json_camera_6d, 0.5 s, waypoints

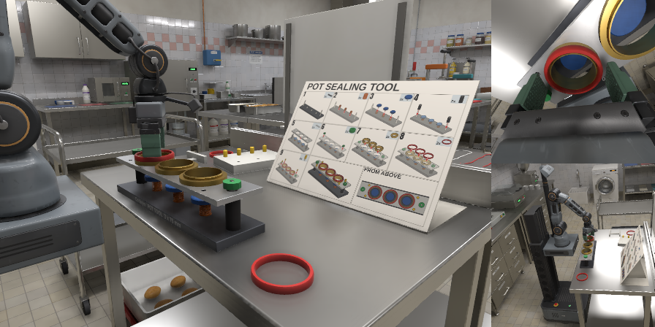R -211 -38 772, 1 97 24, 16 23 -96, 94. Base. Camera 273, -1 -97 -24
{"arm": {"position": [-0.211, -0.038, 0.772], "rotation": [0.988, -0.047, 0.149, 0.156, 0.231, -0.960], "gripper": 0.094}, "base": [0.000, 0.000, 0.000]}

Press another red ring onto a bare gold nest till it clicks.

{"arm": {"position": [-0.190, -0.067, 0.834], "rotation": [0.975, -0.125, 0.184, 0.208, 0.229, -0.951], "gripper": 0.094}, "base": [0.000, 0.000, 0.000]}
